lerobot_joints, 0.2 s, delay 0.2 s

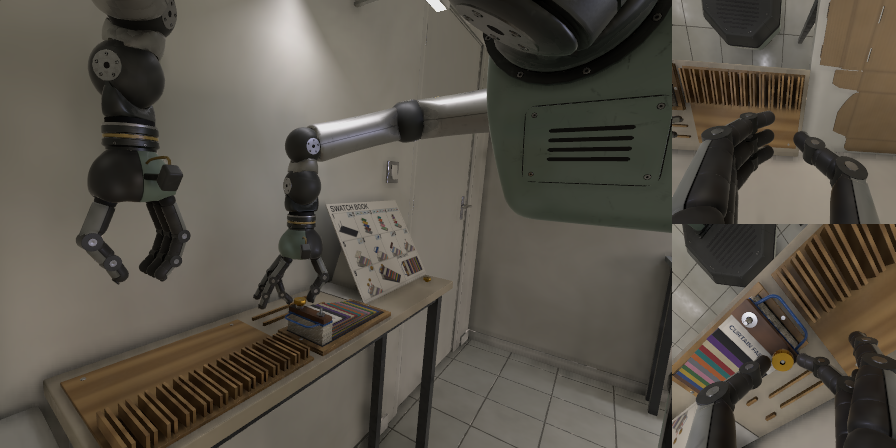R joints 89 6 -107 83 -73 1 111, 515 11 911, -1 0 -100, 56 83 -1, 29, tips 0 -24 145, 23 79 145, 0 22 146, -23 86 141. L joints 123 55 -128 112 -74 13 53, 484 335 1040, -1 0 -100, -1 100 0, 21, tips 0 20 144, 23 -19 147, 0 -19 147, -23 -18 146. Torso joints 803. Base. Camera 28 496 1166, 63 -77 -14, -77 -64 5
{"right_j1.pos": 89.2, "right_j2.pos": 6.3, "right_j3.pos": -106.8, "right_j4.pos": 83.0, "right_j5.pos": -73.2, "right_j6.pos": 1.5, "right_j7.pos": 111.1, "right_grip.pos": 23, "right_thumb_x.pos": 0.0, "right_thumb_y.pos": -24.3, "right_thumb_z.pos": 144.5, "right_index_x.pos": 23.0, "right_index_y.pos": 78.9, "right_index_z.pos": 144.8, "right_middle_x.pos": 0.0, "right_middle_y.pos": 22.0, "right_middle_z.pos": 146.0, "right_ring_x.pos": -23.0, "right_ring_y.pos": 86.4, "right_ring_z.pos": 141.4, "left_j1.pos": 122.7, "left_j2.pos": 55.1, "left_j3.pos": -127.9, "left_j4.pos": 111.7, "left_j5.pos": -73.9, "left_j6.pos": 13.3, "left_j7.pos": 53.0, "left_grip.pos": 17, "left_thumb_x.pos": 0.0, "left_thumb_y.pos": 20.2, "left_thumb_z.pos": 144.4, "left_index_x.pos": 23.0, "left_index_y.pos": -19.2, "left_index_z.pos": 146.6, "left_middle_x.pos": 0.0, "left_middle_y.pos": -19.0, "left_middle_z.pos": 146.6, "left_ring_x.pos": -23.0, "left_ring_y.pos": -18.5, "left_ring_z.pos": 146.2, "t1.pos": 802.9, "forward.pos": 0.0, "left.pos": 0.0, "turn_left.pos": 0.0}

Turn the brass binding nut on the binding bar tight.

{"right_j1.pos": 95.5, "right_j2.pos": 4.6, "right_j3.pos": -115.1, "right_j4.pos": 85.7, "right_j5.pos": -65.7, "right_j6.pos": 7.3, "right_j7.pos": 61.6, "right_grip.pos": 24, "right_thumb_x.pos": 0.0, "right_thumb_y.pos": -25.2, "right_thumb_z.pos": 144.7, "right_index_x.pos": 23.0, "right_index_y.pos": 98.8, "right_index_z.pos": 132.2, "right_middle_x.pos": 0.0, "right_middle_y.pos": 23.2, "right_middle_z.pos": 146.1, "right_ring_x.pos": -23.0, "right_ring_y.pos": 100.3, "right_ring_z.pos": 131.3, "left_j1.pos": 123.3, "left_j2.pos": 55.2, "left_j3.pos": -127.8, "left_j4.pos": 111.7, "left_j5.pos": -74.4, "left_j6.pos": 13.8, "left_j7.pos": 53.0, "left_grip.pos": 17, "left_thumb_x.pos": 0.0, "left_thumb_y.pos": 20.3, "left_thumb_z.pos": 144.3, "left_index_x.pos": 23.0, "left_index_y.pos": -19.3, "left_index_z.pos": 146.5, "left_middle_x.pos": 0.0, "left_middle_y.pos": -19.0, "left_middle_z.pos": 146.6, "left_ring_x.pos": -23.0, "left_ring_y.pos": -18.1, "left_ring_z.pos": 146.1, "t1.pos": 798.2, "forward.pos": 0.0, "left.pos": 0.0, "turn_left.pos": 0.0}
